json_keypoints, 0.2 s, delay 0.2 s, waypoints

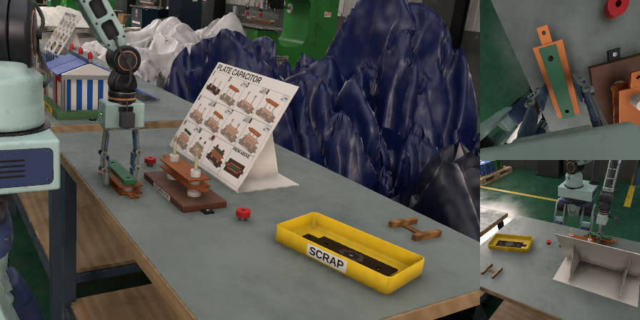R 326 301 23, 0 0 -100, 100 0 0, 55. Base. Camera -69 -895 457, 50 82 -29, 86 -50 9
{"arm": {"points": [326.6, 301.0, 142.9, 288.9, 300.9, 22.9, 364.1, 301.0, 22.8]}, "base": [0.0, 0.0, 0.000]}

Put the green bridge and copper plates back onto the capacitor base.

{"arm": {"points": [338.1, 290.7, 217.5, 305.7, 291.0, 97.4, 371.5, 290.9, 97.7]}, "base": [0.0, -0.2, -0.001]}
